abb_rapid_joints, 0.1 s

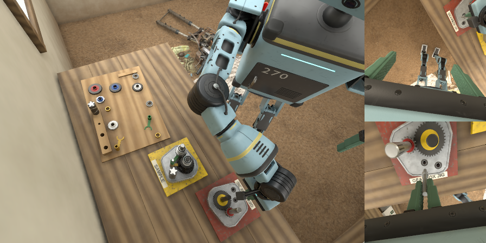R joints 108 6 -104 73 -88 76 109, 522 3 895, 0 1 -100, -67 -75 0, 9. L joints 119 40 -66 113 110 -114 79, 394 177 1181, 0 0 -100, 0 -100 0, 110. Torso joints 460. Base. Camera 724 -252 1624, -47 -9 -88, -34 93 9
T_ROB_R: MoveAbsJ [107.8,6.4,-104.0,73.3,-87.7,75.5,108.6], vmax, fine, tool0;
T_ROB_R: g_MoveTo 9.2;
T_ROB_L: MoveAbsJ [119.5,39.6,-66.3,112.6,109.7,-114.0,78.9], vmax, fine, tool0;
T_ROB_L: g_MoveTo 110.0;
Set_torso [459.6];
Set_base [0.0,0.0,0.0];

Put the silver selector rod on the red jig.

T_ROB_R: MoveAbsJ [107.8,6.5,-104.0,73.2,-87.6,75.6,108.4], vmax, fine, tool0;
T_ROB_R: g_MoveTo 0.0;
Set_base [-0.1,0.1,0.0];
